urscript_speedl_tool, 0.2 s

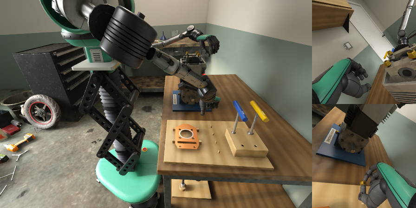R 212 417 592, 2 100 4, 52 -4 86, 3, tips 18 33 106, 19 59 108, 7 45 65, -10 42 58, -22 41 53. L 302 201 878, 27 81 -52, -35 59 73, 16, tips 15 -31 124, 21 -62 125, 4 -62 125, -12 -63 122, -28 -65 109. Base. Camera 1242, -3 51 86, 100 6 0

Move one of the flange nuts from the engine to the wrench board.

speedl(in_tool([-0.015, -0.047, 0.133, 0.00, 0.00, -0.10]), a=5) # right
rq_move(255) # right
set_thumb([0.000, 0.000, 0.000]) # right
set_index([0.000, 0.000, 0.000]) # right
set_middle([0.000, 0.000, 0.000]) # right
set_ring([0.000, 0.000, 0.000]) # right
set_little([0.003, -0.005, 0.001]) # right
speedl(in_tool([0.000, 0.000, 0.000, 0.00, 0.00, 0.00]), a=5) # left
rq_move(212) # left
set_thumb([0.000, 0.000, 0.000]) # left
set_index([0.000, 0.000, 0.000]) # left
set_middle([0.000, 0.000, 0.000]) # left
set_ring([0.000, 0.000, 0.000]) # left
set_little([0.000, 0.000, 0.000]) # left
set_base([0.000, 0.000, 0.00])
